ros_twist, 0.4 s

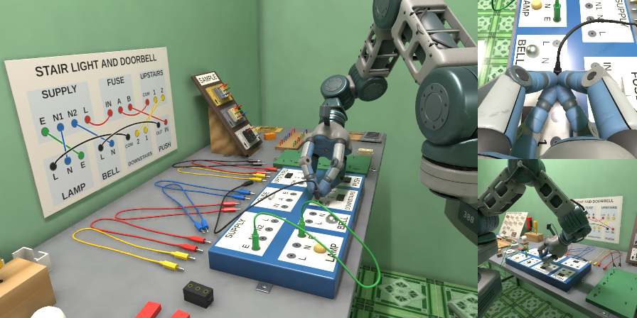R 365 -216 75, 43 62 -65, 32 -78 -54, 2, tips 0 -13 157, 13 0 158, 0 8 157, -10 0 157. Base. Camera 651 449 396, -16 -93 -33, -98 18 -5

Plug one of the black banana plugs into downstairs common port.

twist: {linear: {x: -0.002, y: -0.003, z: -0.011}, angular: {x: 0.00, y: 0.00, z: 0.00}}
gripper: {position: 0.000}
thumb: {thumb_x: 0.000, thumb_y: -0.002, thumb_z: 0.002}
index: {index_x: 0.005, index_y: 0.000, index_z: 0.003}
middle: {middle_x: 0.000, middle_y: 0.003, middle_z: 0.003}
ring: {ring_x: -0.003, ring_y: 0.000, ring_z: 0.003}
cmd_vel: {linear: {x: 0.000, y: 0.000}, angular: {z: 0.000}}
